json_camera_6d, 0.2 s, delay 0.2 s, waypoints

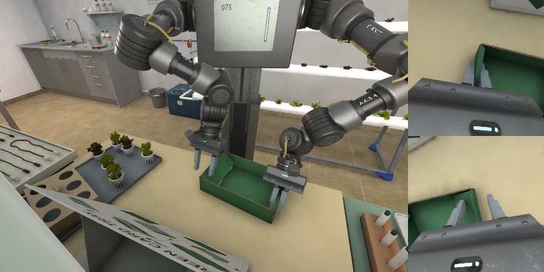R -1 113 663, -14 95 29, -83 -27 48, 50. L 210 216 573, -28 96 5, -84 -27 48, 9. Base. Camera 533, -4 -83 -55
{"right": {"position": [-0.001, 0.113, 0.663], "rotation": [-0.537, 0.173, -0.826, -0.831, -0.274, 0.483], "gripper": 0.050}, "left": {"position": [0.210, 0.216, 0.573], "rotation": [-0.468, -0.096, -0.879, -0.838, -0.269, 0.475], "gripper": 0.009}, "base": [0.000, 0.000, 0.000]}

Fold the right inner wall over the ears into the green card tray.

{"right": {"position": [0.005, 0.126, 0.669], "rotation": [-0.519, 0.088, -0.850, -0.832, -0.280, 0.479], "gripper": 0.035}, "left": {"position": [0.208, 0.219, 0.574], "rotation": [-0.468, -0.132, -0.874, -0.829, -0.275, 0.486], "gripper": 0.008}, "base": [0.000, 0.000, -0.001]}
